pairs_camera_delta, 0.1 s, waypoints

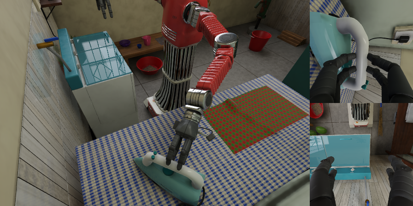R -290 -533 971, 1 68 74, 43 66 -62, 126, tips 18 -74 147, 18 74 147, -18 74 147, -18 -74 147. L 66 198 547, -38 90 -19, -25 -30 -92, 21, tips 18 18 145, 18 -19 145, -18 -19 145, -18 18 145. Camera 670, -1 -68 -74

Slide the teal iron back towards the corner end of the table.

R: position x=+0 y=+1 z=+0 | L: position x=+0 y=+2 z=+0 rotation rx=+0.1 ry=-0.1 rz=+0.0 grip=-20 thumb thumb_x=+0 thumb_y=-1 thumb_z=+0 index index_x=+0 index_y=+1 index_z=+0 middle middle_x=+0 middle_y=+1 middle_z=+0 ring ring_x=+0 ring_y=-1 ring_z=+0
